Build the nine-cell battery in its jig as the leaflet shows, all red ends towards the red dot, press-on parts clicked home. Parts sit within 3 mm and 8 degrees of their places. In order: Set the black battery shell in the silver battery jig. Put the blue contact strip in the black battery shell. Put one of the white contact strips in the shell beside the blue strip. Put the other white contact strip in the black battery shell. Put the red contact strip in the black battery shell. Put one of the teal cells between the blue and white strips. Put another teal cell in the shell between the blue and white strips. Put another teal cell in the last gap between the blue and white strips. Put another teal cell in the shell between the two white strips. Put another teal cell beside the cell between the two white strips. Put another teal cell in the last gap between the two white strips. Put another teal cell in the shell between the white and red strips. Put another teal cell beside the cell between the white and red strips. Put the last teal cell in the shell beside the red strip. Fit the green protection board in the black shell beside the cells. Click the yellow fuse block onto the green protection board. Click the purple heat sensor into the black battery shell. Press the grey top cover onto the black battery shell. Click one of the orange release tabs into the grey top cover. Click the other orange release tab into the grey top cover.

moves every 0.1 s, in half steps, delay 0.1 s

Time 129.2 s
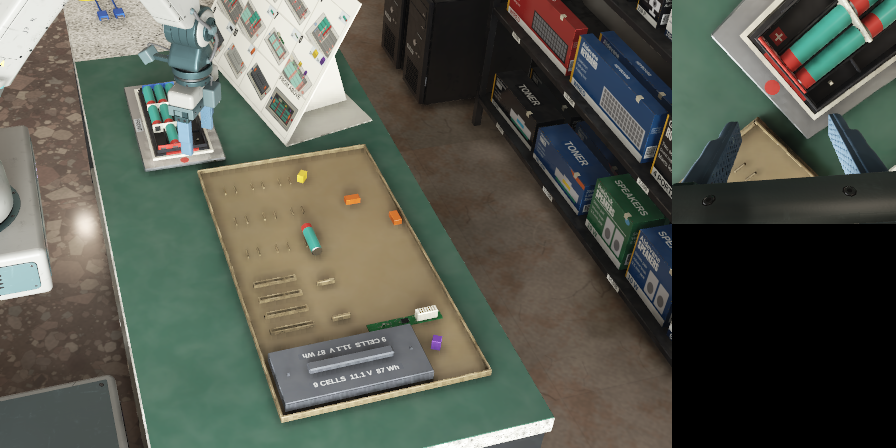C540 R448760606500600500545500589075e418635557

R560500440500580500500
R560500440500580500500
R558500440500580500500
R558500440500580500500
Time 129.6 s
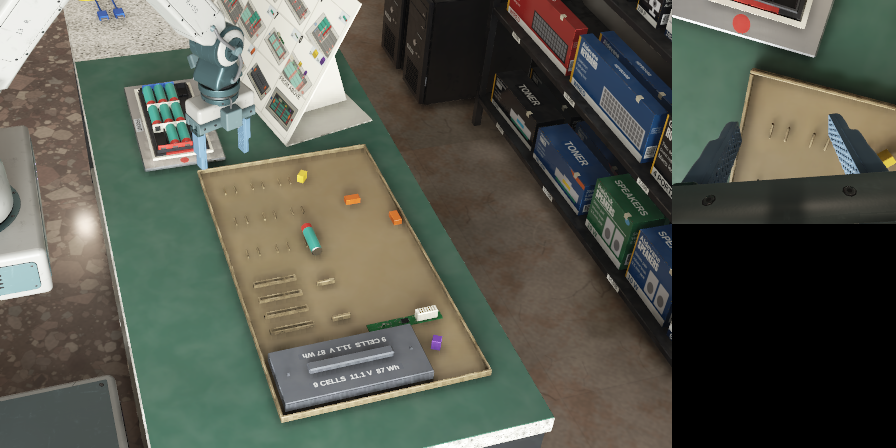C540 R460760594500600500588500548075e419635553

R558500440500580500500
R558500440500580500500
R558500442500580500500
R558500442500578500500
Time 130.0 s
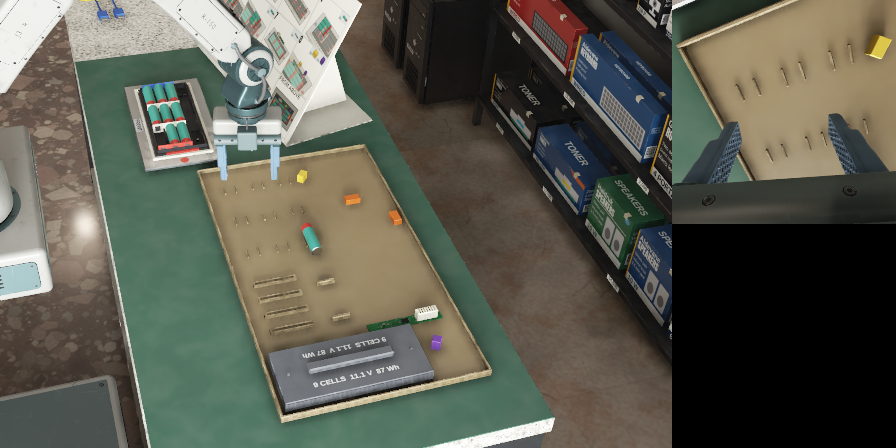C540 R472760581500600500600500490075e421637552

R558500440500578500500
R558500440500580500500
R558500442500580500500
R556502442500580500500
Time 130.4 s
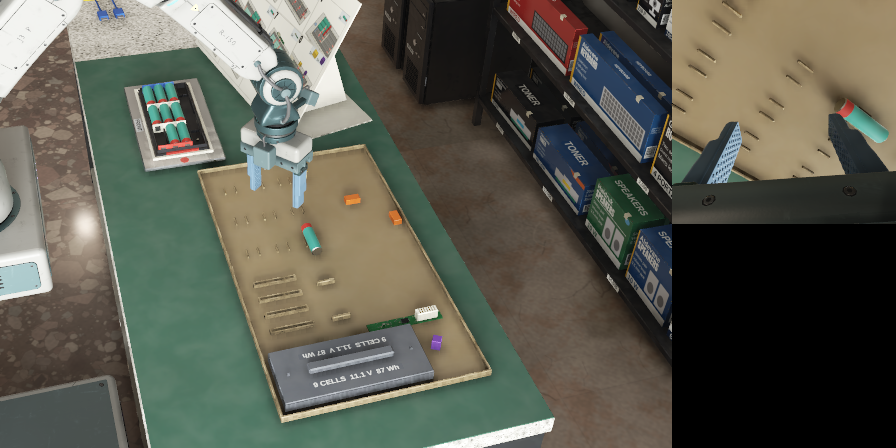C540 R483760570500600500582500442075e423639551

R556504442500578500500
R551508447500570500500
R539514460500554498500
R524514475500534498500
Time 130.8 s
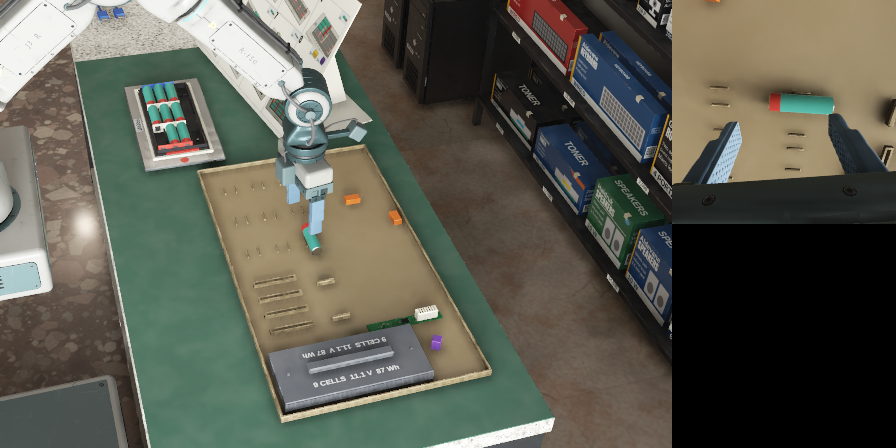C540 R495762558500600500536500407075e430645550

R510508490500514500500
hold
R500500500500500500500
hold
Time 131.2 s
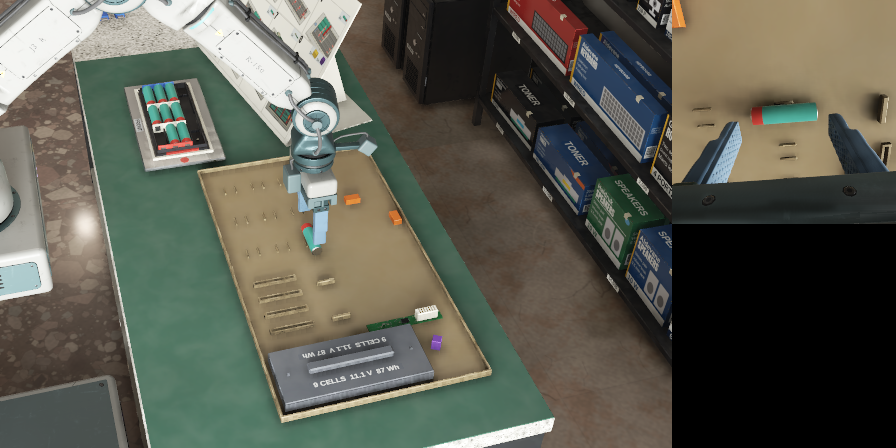C540 R497763557500600500530500405075e431646550

R498504500
R500514500
R500522500
R500526500
R500524500
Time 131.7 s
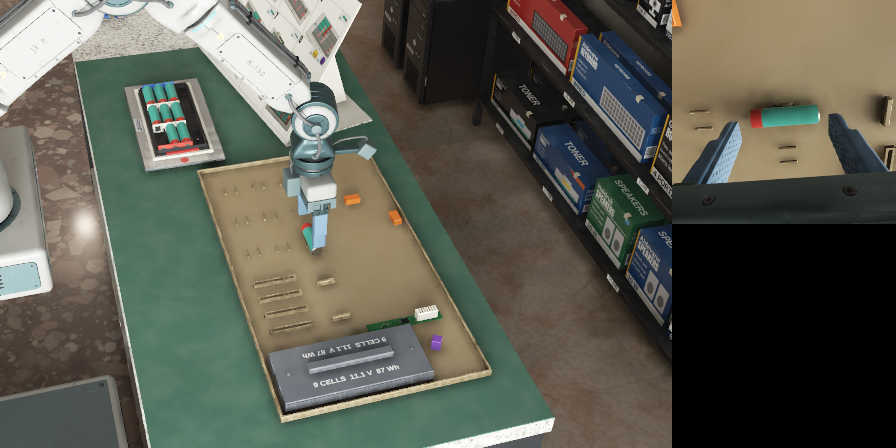C540 R497765557500600500530500405075e432647550

R500516500
R500508500
hold
hold
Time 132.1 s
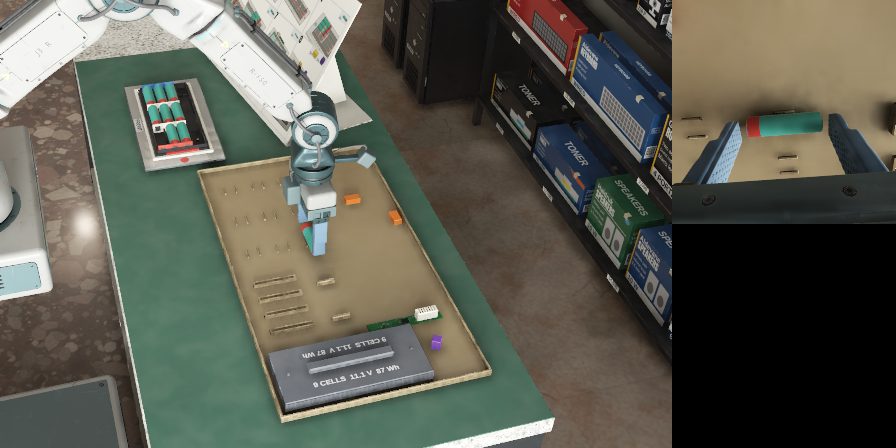C540 R497769557500600500530500405075e434649550

hold
R500500500500500500460
R500500500500500500460
R500500500500500500490
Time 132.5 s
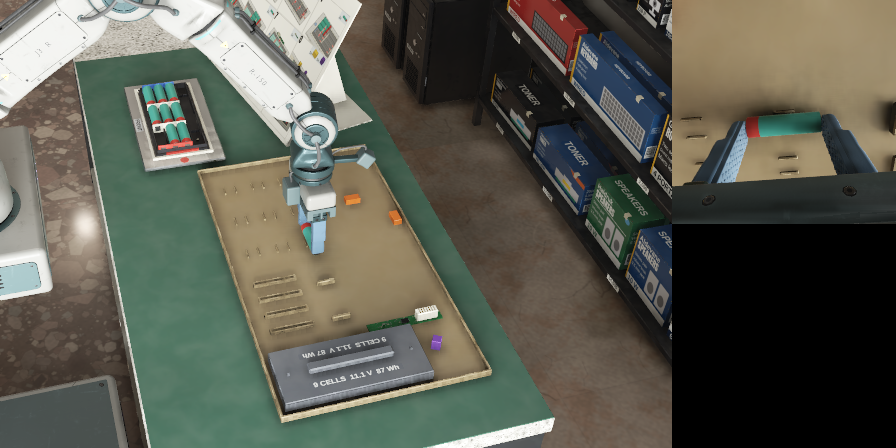C540 R497769557500600500530500405064e434649550

R500500500500500500490
R500492500500500500490
R498474500500498500500
R490458510500486500500
R467452531500458500500
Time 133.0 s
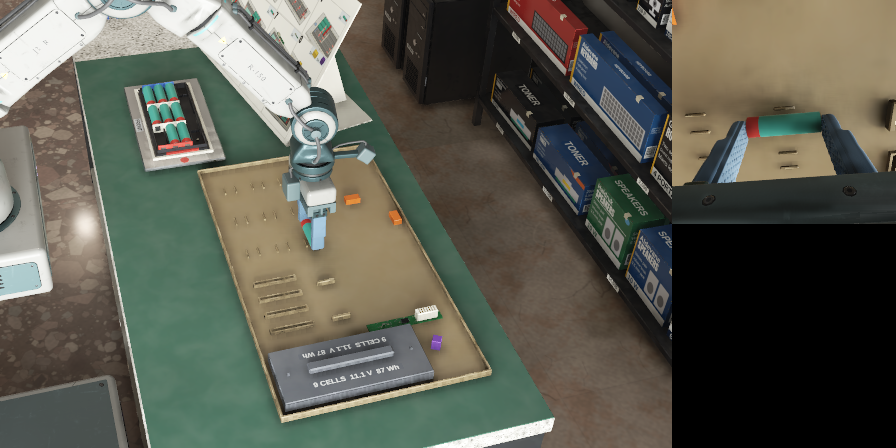C540 R496764558500600500534500406064e431646550

R446460549500432500500
R438474557498422500500
R436488557498420500500
R436494559500418500500
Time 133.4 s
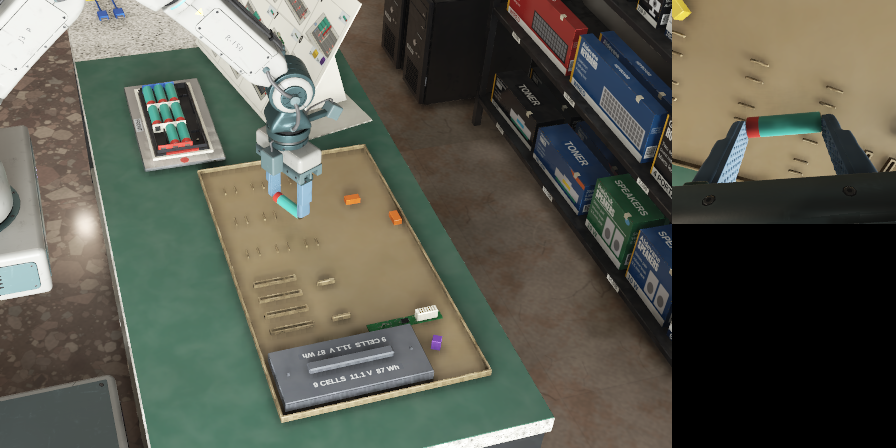C540 R484759569500600500577500437064e423638551

R436496559500418500500
R436496557500420500500
R436500557500420500500
R438500557500418500500
